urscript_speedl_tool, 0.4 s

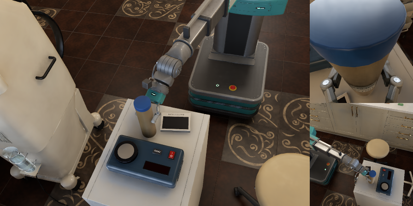R -114 763 507, -47 44 -76, -85 1 53, 53. Camera 860, -9 80 59, 99 11 0

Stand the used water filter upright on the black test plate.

speedl(in_tool([0.052, -0.001, -0.024, 0.00, 0.00, 0.00]), a=5)
rq_move(92)
